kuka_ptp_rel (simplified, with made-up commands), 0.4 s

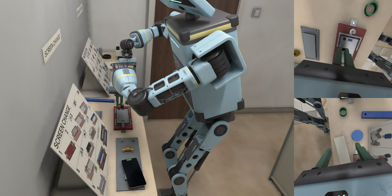R joints 34 82 -35 120 -88 68 -68, 334 -361 883, -3 34 -94, 99 12 1, 76. L joints 73 0 -77 87 -128 98 -12, 401 -76 843, 2 -1 -100, -100 3 -2, 9. Torso joints 469. Base. Camera 437 1093 1518, -14 -87 -48, -99 13 6

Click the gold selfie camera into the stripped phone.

R: PTP_REL {A1 -0.04, A2 0.03, A3 0.00, A4 -0.08, A5 0.07, A6 -0.05, A7 -0.13}
L: PTP_REL {A1 -1.26, A2 -3.93, A3 -2.11, A4 -7.87, A5 -1.33, A6 -3.71, A7 -1.44}
L: GRIP(8.0)
